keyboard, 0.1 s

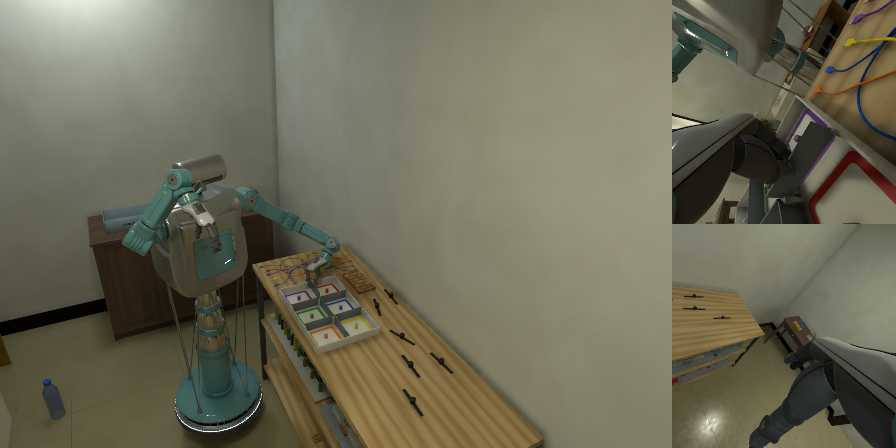R -403 767 1333, 0 100 0, 73 0 -68, 96, tips 15 -12 123, 21 106 124, 4 106 125. L -75 1333 1916, 4 93 -38, 90 14 42, 0, tips 15 -42 124, 21 -53 125, 4 -53 126. Base. Camera 1406, 1 46 89, 100 -3 0

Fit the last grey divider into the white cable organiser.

L> f6
